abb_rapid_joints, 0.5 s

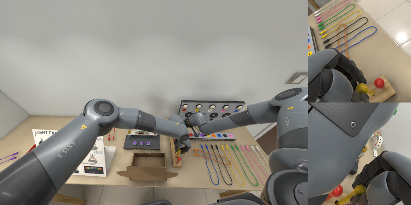R joints 76 72 -128 100 21 12 46, 501 -235 123, 3 0 -100, 44 90 1, 10, tips 16 32 124, 25 60 125, 6 58 125, -13 42 61. L joints 90 0 -105 76 107 -40 -14, 376 -212 139, -8 31 -95, 20 93 29, 12, tips 16 -32 123, 25 -62 125, 6 -59 124, -14 -43 57. Torso joints 820. Base. Camera 133 -14 781, 73 -13 -67, -17 -99 0
T_ROB_R: MoveAbsJ [75.7,71.7,-127.5,100.2,21.2,11.7,46.2], vmax, fine, tool0;
T_ROB_R: g_MoveTo 10.3;
T_ROB_R: Set_thumb [16.5,32.2,123.5];
T_ROB_R: Set_index [24.6,59.8,125.1];
T_ROB_R: Set_middle [5.6,58.2,124.7];
T_ROB_R: Set_ring [-13.3,41.5,60.9];
T_ROB_L: MoveAbsJ [90.0,-0.1,-104.7,76.4,107.2,-40.3,-14.3], vmax, fine, tool0;
T_ROB_L: g_MoveTo 12.3;
T_ROB_L: Set_thumb [16.4,-31.8,123.0];
T_ROB_L: Set_index [24.9,-62.5,124.6];
T_ROB_L: Set_middle [5.6,-58.9,124.3];
T_ROB_L: Set_ring [-13.6,-43.0,56.6];
Set_torso [819.7];
Set_base [0.0,0.0,0.0];

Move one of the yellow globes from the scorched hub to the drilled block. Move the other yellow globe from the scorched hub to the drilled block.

T_ROB_R: MoveAbsJ [75.6,71.6,-127.5,100.2,21.2,11.7,46.2], vmax, fine, tool0;
T_ROB_R: g_MoveTo 0.0;
T_ROB_R: Set_thumb [17.0,36.2,122.6];
T_ROB_R: Set_index [24.6,55.0,123.4];
T_ROB_R: Set_middle [5.6,57.6,124.5];
T_ROB_R: Set_ring [-13.4,41.5,61.0];
T_ROB_L: MoveAbsJ [90.3,-1.1,-106.2,76.3,105.5,-39.3,-12.5], vmax, fine, tool0;
T_ROB_L: g_MoveTo 0.0;
T_ROB_L: Set_thumb [20.5,-55.7,114.0];
T_ROB_L: Set_index [22.9,-42.6,116.5];
T_ROB_L: Set_middle [5.6,-53.3,121.0];
T_ROB_L: Set_ring [-13.5,-43.0,56.6];
